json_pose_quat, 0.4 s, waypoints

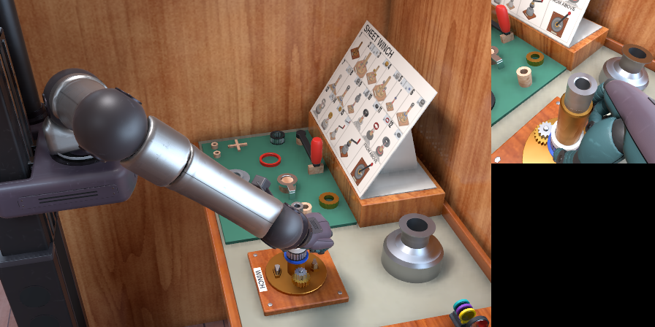R 460 -156 109, -15 43 -89, 94 34 1, 26, tips 16 17 125, 15 72 125, 6 44 67, -10 41 59, -22 41 54. Base. Camera 206 -1041 954, 14 81 -57, 98 -19 -3
{"arm": {"position": [0.460, -0.156, 0.109], "rotation": [0.188, -0.558, -0.796, -0.137], "gripper": 0.026, "thumb": [0.016, 0.017, 0.125], "index": [0.015, 0.072, 0.125], "middle": [0.006, 0.044, 0.067], "ring": [-0.010, 0.041, 0.059], "little": [-0.022, 0.041, 0.054]}, "base": [0.000, 0.000, 0.000]}

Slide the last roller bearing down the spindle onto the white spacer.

{"arm": {"position": [0.459, -0.156, 0.109], "gripper": 0.034, "thumb": [0.015, 0.013, 0.125], "index": [0.015, 0.080, 0.125], "middle": [0.006, 0.044, 0.072], "ring": [-0.010, 0.040, 0.064], "little": [-0.022, 0.041, 0.056]}}
